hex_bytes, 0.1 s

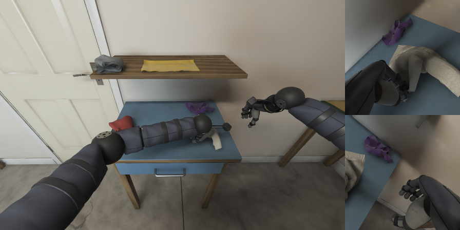R 355 409 481, 0 100 5, -1 -5 100, 45, tips 15 17 124, 21 77 126, 4 77 125, -13 77 122, -28 79 109. L 125 512 464, 0 100 3, -5 3 -100, 0, tips 14 -37 125, 22 -49 125, 4 -48 125, -13 -47 122, -28 -49 109. Base. Head 0 38. Camera 1330, 0 62 79, 100 0 0

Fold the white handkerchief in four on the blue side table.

8008008008008008008848008008008008008008008008008008008008008008007FC7FD7D8800800800FFF800800800800800800800800800800800800800800800800800800800800
